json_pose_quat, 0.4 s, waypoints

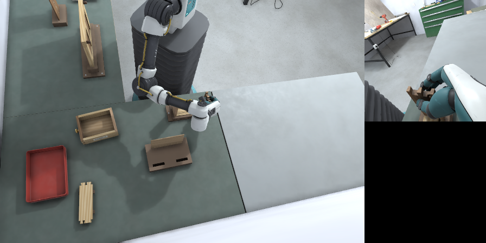R 359 -212 924, -57 56 -60, 71 70 -2, 8, tips 16 34 124, 24 57 126, 6 57 125, -10 42 60, -21 40 54. Base. Camera 482 -890 2078, -13 39 -91, 83 54 11
{"arm": {"position": [0.359, -0.212, 0.924], "rotation": [0.414, -0.350, -0.824, -0.165], "gripper": 0.008, "thumb": [0.016, 0.034, 0.124], "index": [0.024, 0.057, 0.126], "middle": [0.006, 0.057, 0.125], "ring": [-0.010, 0.042, 0.060], "little": [-0.021, 0.040, 0.054]}, "base": [0.000, 0.000, 0.000]}

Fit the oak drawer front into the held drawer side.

{"arm": {"position": [0.358, -0.212, 0.925], "gripper": 0.021, "thumb": [0.016, 0.024, 0.125], "index": [0.024, 0.067, 0.126], "middle": [0.006, 0.066, 0.126], "ring": [-0.010, 0.042, 0.061], "little": [-0.021, 0.040, 0.055]}}
